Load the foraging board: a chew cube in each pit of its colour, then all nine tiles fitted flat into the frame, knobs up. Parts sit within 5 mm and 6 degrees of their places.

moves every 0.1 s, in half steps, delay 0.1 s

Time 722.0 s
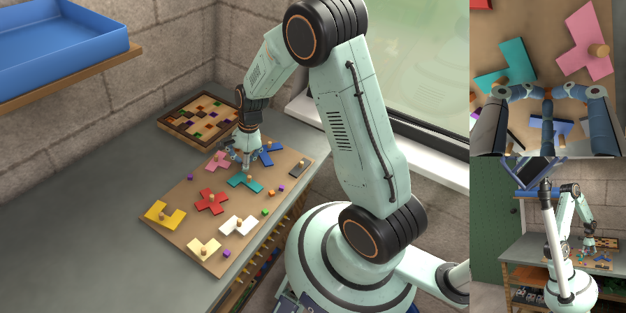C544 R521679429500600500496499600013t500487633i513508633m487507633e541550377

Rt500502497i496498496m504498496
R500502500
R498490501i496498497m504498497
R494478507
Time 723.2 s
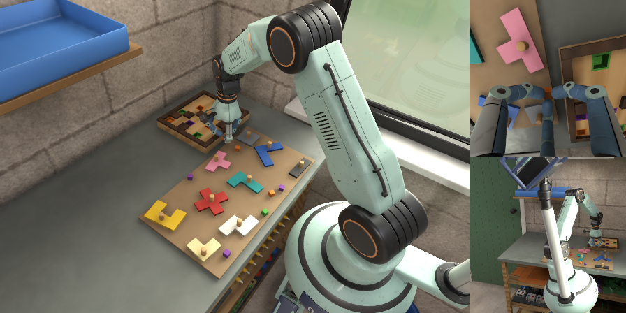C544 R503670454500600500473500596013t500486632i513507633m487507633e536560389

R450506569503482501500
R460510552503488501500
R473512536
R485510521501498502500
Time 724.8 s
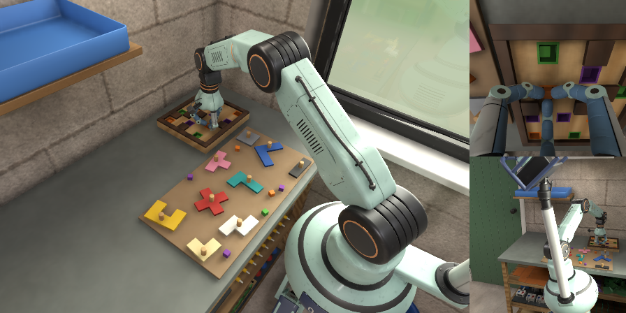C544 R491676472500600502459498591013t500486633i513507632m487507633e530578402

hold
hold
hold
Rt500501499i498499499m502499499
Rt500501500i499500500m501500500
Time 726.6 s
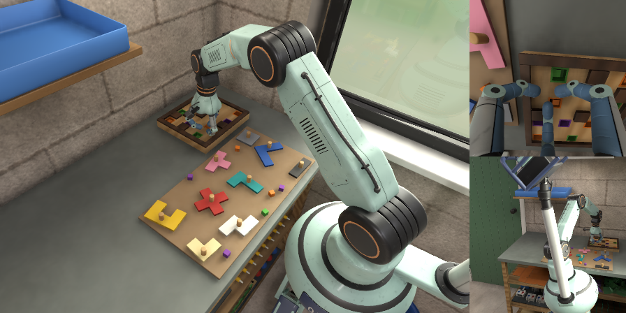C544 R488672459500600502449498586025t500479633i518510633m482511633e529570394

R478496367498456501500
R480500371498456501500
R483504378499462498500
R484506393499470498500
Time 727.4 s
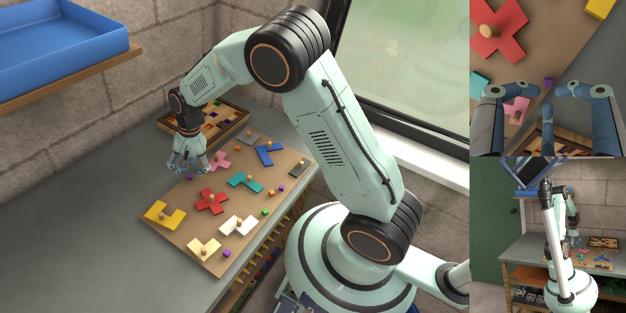C544 R480674413500600501416499554026t500479633i518510633m482510633e525555365

R500510496
R500504500
hold
hold
hold
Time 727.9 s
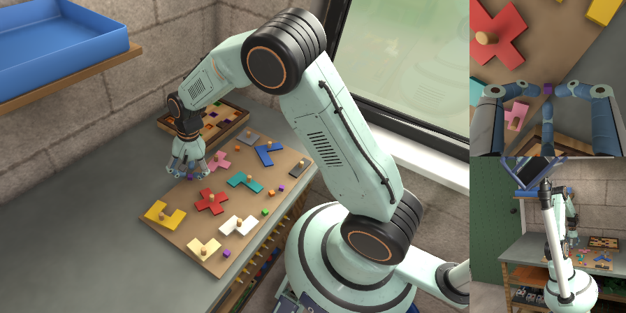C544 R480676413500600501416499554026t500479633i518510633m482510633e525555366

R500506500500498500500
R500512500t500501500i499500500m501500500
R500516500t500504499i496498498m504498498
R500514500t500506500i496497500m504497500
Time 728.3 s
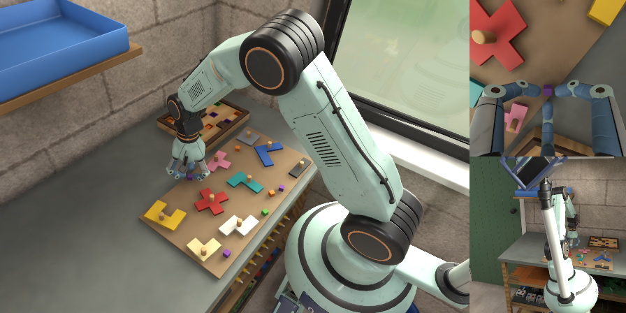C544 R480677413500600501416499554025t500479633i518510633m482510633e524556366

R502510499i496497500m504497500
Rt500504501i497498501m504498501
R500500500t500504500i496498500m504498500
Rt500499500i499500500m505498500
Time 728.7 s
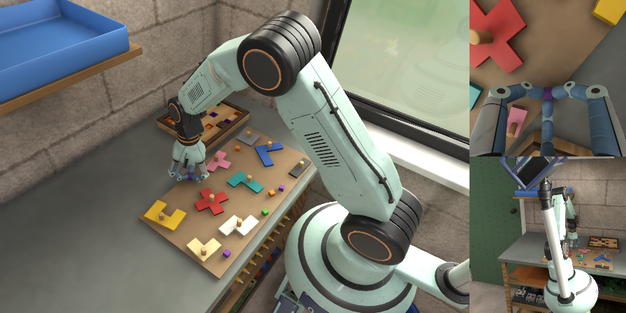C544 R480679413500600501416499554014t500485633i514508633m487507633e523557367

Rt500501498i498499498m502499498
R500500500t500502497i496497497m503498497
R501490502
R501478508500498500500t500503499i497498498m501499499
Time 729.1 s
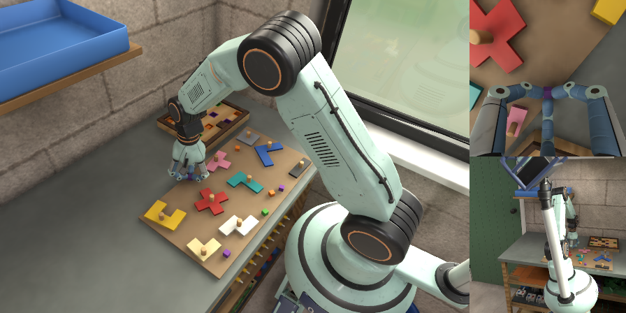C544 R480679413500600501416500554013t500485632i513508633m489507632e524557367

R503476531500492500500t500502499
R508478555500486500500
R512480581500476500500i498497498
R516480601500466500500
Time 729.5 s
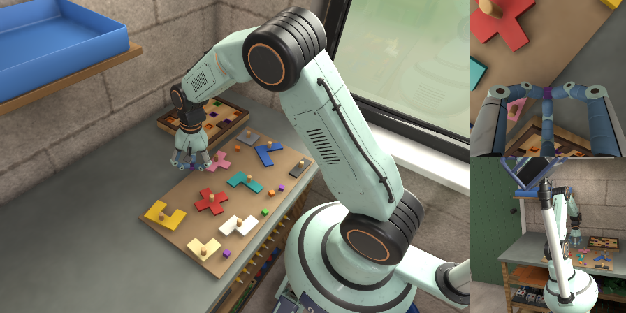C544 R482673421500600501412499547013t500485633i513508633m489507632e526556369

R518482613500456500500
R519484615500450500500t500503498i497498498
R518490618503446501500
R517498616503446501500i496498498
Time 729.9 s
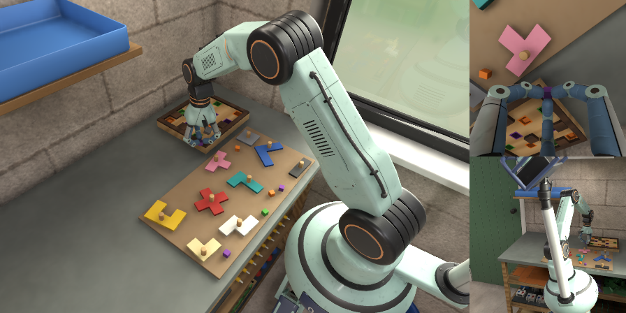C544 R486670446500600500401500514013t500485633i513507632m488507632e528562383

R518500618502446499500
R520502617502450499500m502498499
R519502610503456501500
R515502599503464501500
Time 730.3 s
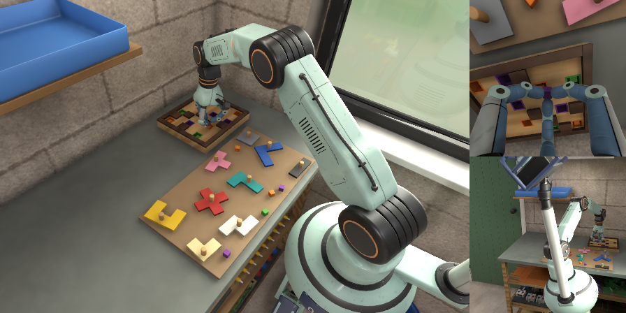C544 R491669471500600500403500475013t500485632i513507632m488507633e530574399

R512504581502474499500
R509508563502484499500
R506512543503492501500
R503514525i498498498
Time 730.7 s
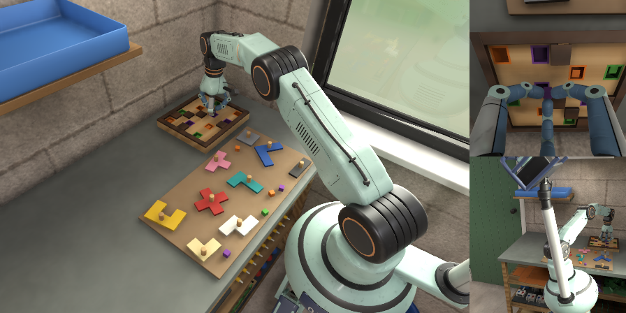C544 R494671488500600501409501459013t500485632i513507632m488507633e533589411

R500510511t500502499m501499499
R499506503
hold
R500502500
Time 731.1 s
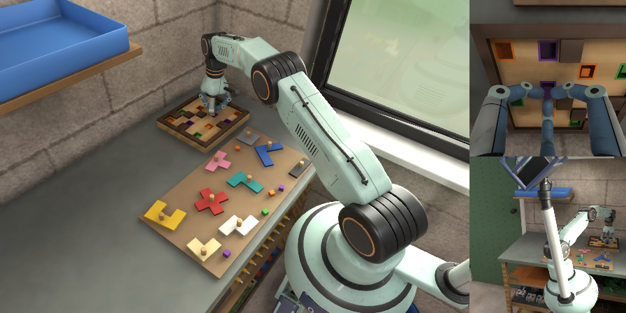C544 R494673490500600501409500459013t500485633i513507632m488507633e534594414

hold
hold
hold
R499506498
R501514497497498499500i498499499m502498498
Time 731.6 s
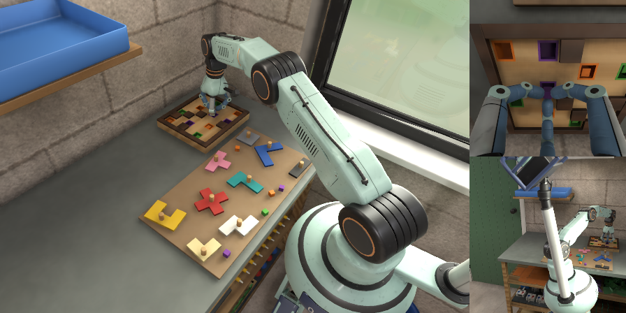C544 R494673490500600502409500459013t500485633i513507632m487507633e534594414

R502518499
R500518500
R500510500
hold
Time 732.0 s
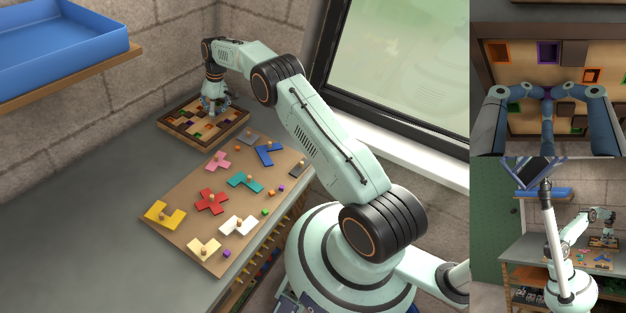C544 R494677490500600500409500458013t500485633i513507632m487506633e533596414

hold
Rt500501499i499500499m501499499
Rt500501500i499500500m501500500
Rt500498500i502501500m498501500
Rt500496500i503502500m497502500
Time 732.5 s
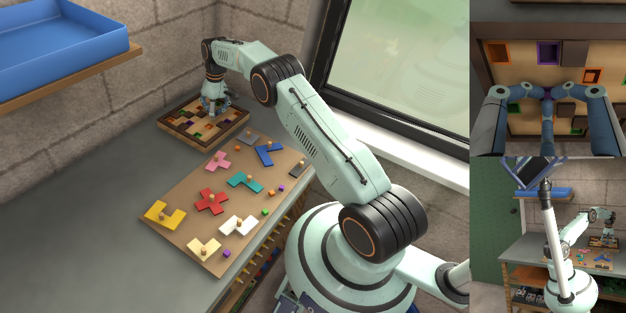C544 R494677490500600500409500458013t500485633i513507632m487507633e533596414

hold
hold
Rm499501500
hold
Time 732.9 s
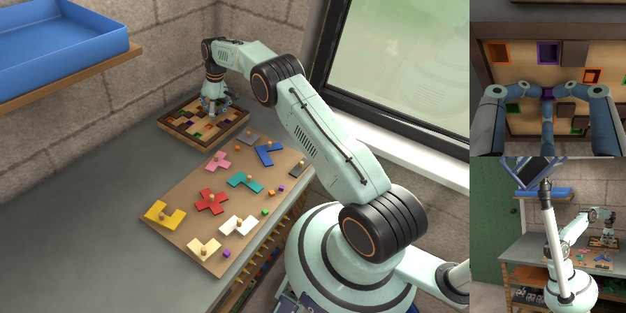C544 R494677490500600500409500458020t500481632i516508632m484508633e533596414

R501494497
R502482495
R509476484500502500500t500498500i502502500m498502500
R522476462502504499500
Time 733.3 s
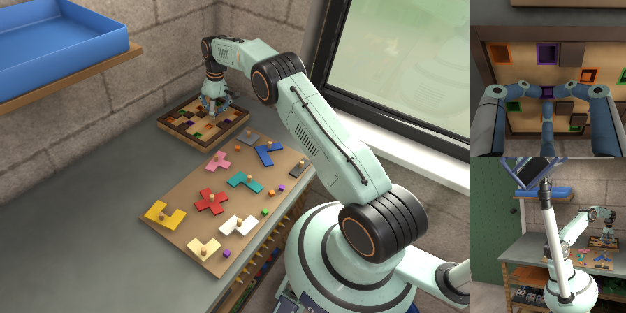C544 R494674489500600500409500458021t500481632i516509632m484509633e533594414

R537482434501508497500
R549486410499512498500t500499500
R557488394499516498500
R563492385499518496500
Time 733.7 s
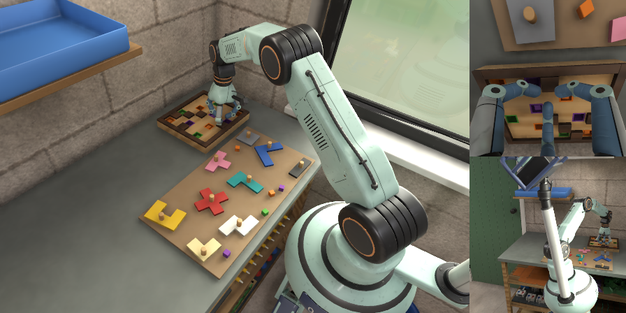C544 R503671473501600501406501465025t500479632i518510632m482511633e536574403

R564496383499520496500
R565498385499522496500
R564500383498524494500
R564500383498524494500
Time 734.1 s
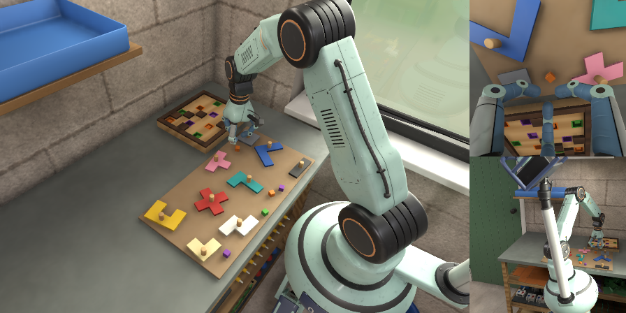C544 R517670447503600502402503480026t500479632i518510632m482511633e541555386

R565502385499522496500
R564504383499522496500
R562506388499520496500
R556508397499516496500
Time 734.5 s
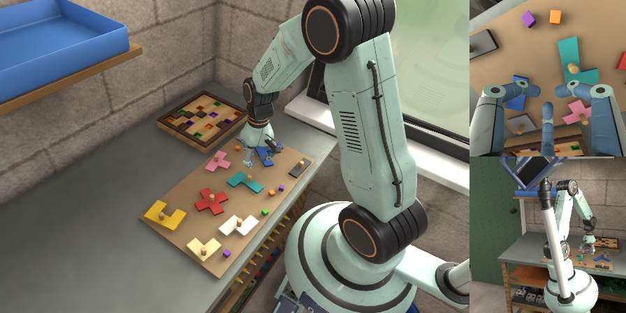C544 R532671419505600501400505498026t500479632i518510632m482511633e548542366

R551510409499512496500
R540512426499508496500
R528514450497504499500
R515518473
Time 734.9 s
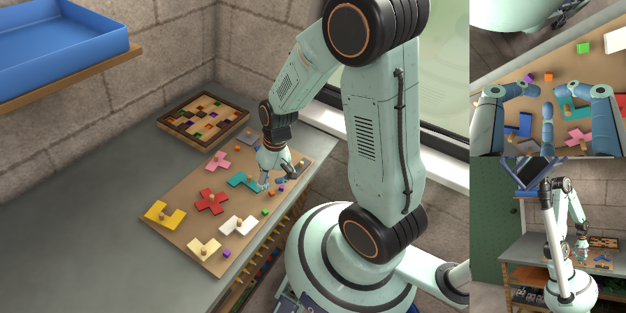C544 R540673404507600501400506504026t500479632i518510632m482511633e551538359

R508518486
R502510495
R500504500
hold
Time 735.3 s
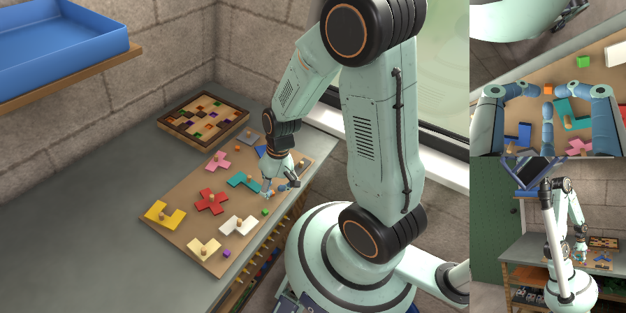C544 R541676401506600500400506504026t500479632i518510632m482511633e551539359

hold
hold
R500506500
R500512500t500501500m501499500
R499514498t500503499i497498499m503498498
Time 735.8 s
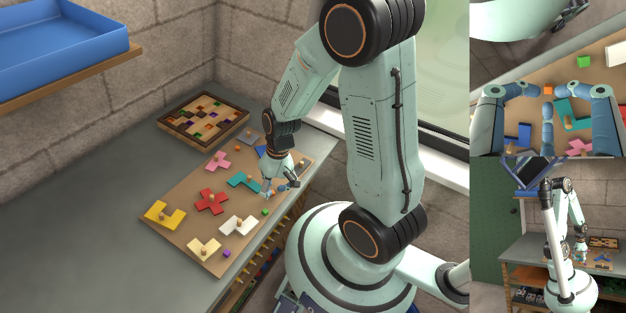C544 R541677401506600500400506504026t500479632i518510632m482511633e550539360

R501514497t500505500i497498500m504497500
R500510500i496498500m504498500
Rt500504501i497498501m503498501
R500500500t500503500i496498500m504498500
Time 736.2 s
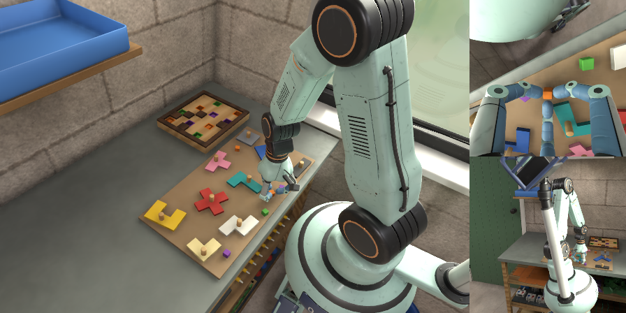C544 R541679401506600500400506505018t500483632i515509632m485508632e549540362

Rt500504500i496498500m504497500
Rt500499500i501500500m504497500
Rt500501499i498499499m502499499
Rt500503498i496497497m504498497
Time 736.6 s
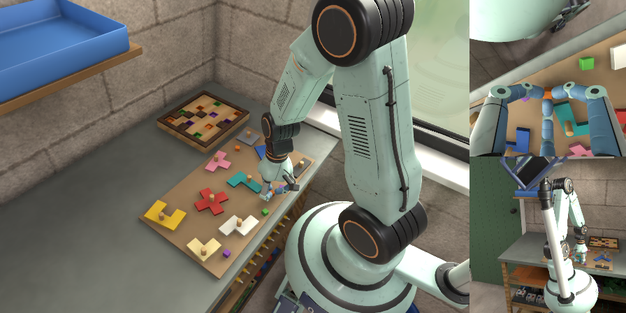C544 R541679401506600500400506504013t500485633i513508633m488507633e549540362

R500498500t500503498i497498498m501500498
R499488503
R497478510
R492474529502498499500m501499499
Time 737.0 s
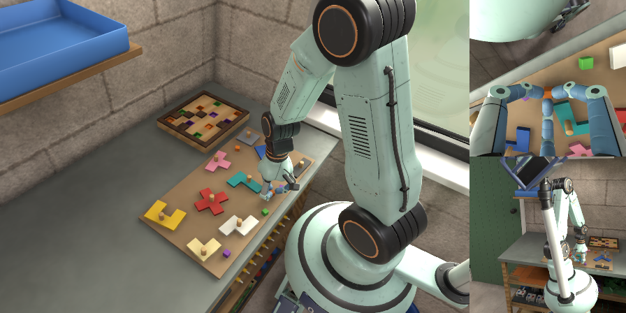C544 R541678401506600500400506504013t500485633i513508633m489507632e549540361

R484478553500494500500
R476482582499490498500
R470484604499486498500
R466486616500482500500
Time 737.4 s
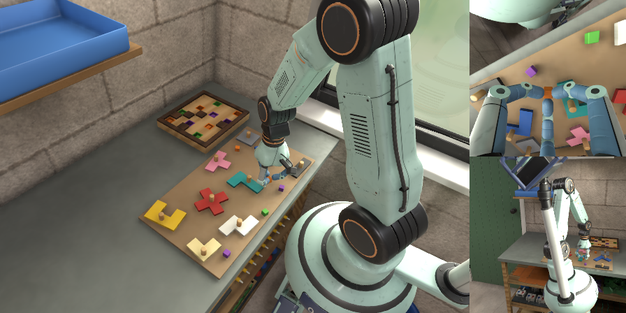C544 R538673412507600500400507500013t500485633i513508633m489507632e550540364

R465488621501480502500
R465490621503478501500i497497497
R465490621503478501500i496497497m502499499
R464492623502478499500
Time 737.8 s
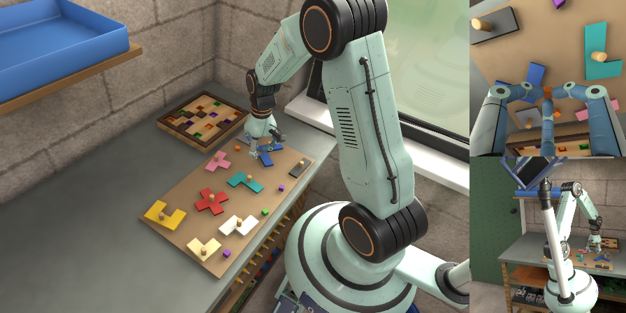C544 R531670438507600501401507486013t500485633i513508633m489507632e547547379

R464494623500478500500
R462496624501478502500
R465500621503480501500
R468502611503482501500
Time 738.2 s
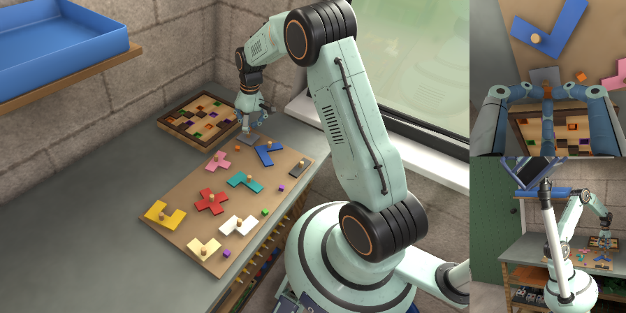C544 R524668466507600501405507469013t500485633i513508632m489507632e544560396

R469504602503486501500
R475508585503490501500
R480510566
R487514539503498501500
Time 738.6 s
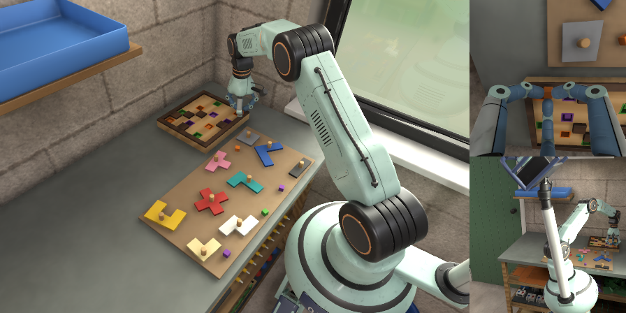C544 R518669488507600502409507459013t500485633i513508632m489507632e542577410

R492518518
R496514506i497497498m501499499
R501508502
R500504500
